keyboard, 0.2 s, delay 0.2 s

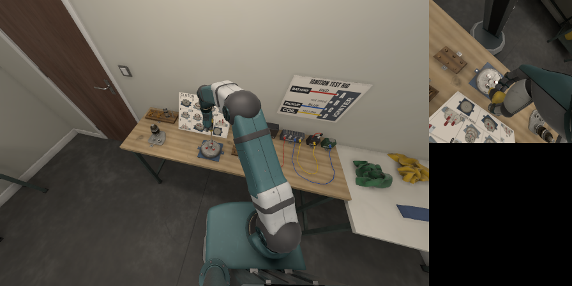R -21 649 623, 17 80 57, -21 59 -78, 37, tips 15 20 124, 24 70 125, 6 74 125. Base. Head 1 54. Camera 925, 0 81 59, 100 0 0

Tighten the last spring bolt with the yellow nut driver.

> a1 w1 e22 x15
